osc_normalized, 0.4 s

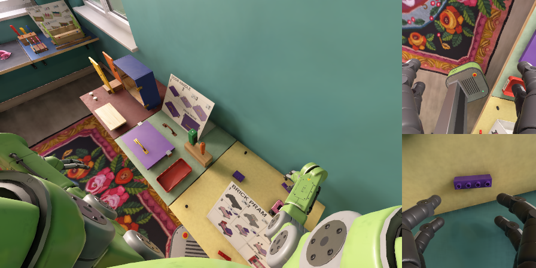R 411 -495 69, 14 -20 -97, 84 54 1, 75, tips 18 -45 147, 18 46 147, -18 46 147, -18 -46 147. L 269 550 328, 0 0 -100, 90 -44 0, 126, tips 18 74 147, 18 -74 147, -18 -74 147, -18 74 147. Base. Camera 104 6 955, 56 4 -82, 8 -100 0

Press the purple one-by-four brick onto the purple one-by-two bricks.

[0.012, 0.007, -0.040, 0.000, 0.002, 0.025, -0.19, 0.000, 0.000, 0.000, 0.000, 0.000, 0.000, 0.000, 0.000, 0.000, 0.000, 0.000, 0.000, 0.000, 0.000, 0.000, 0.000, 0.000, 0.000, -1.00, 0.000, 0.000, 0.000, 0.000, 0.000, 0.000, 0.000, 0.000, 0.000, 0.000, 0.000, 0.000, 0.000, 0.000, 0.000]
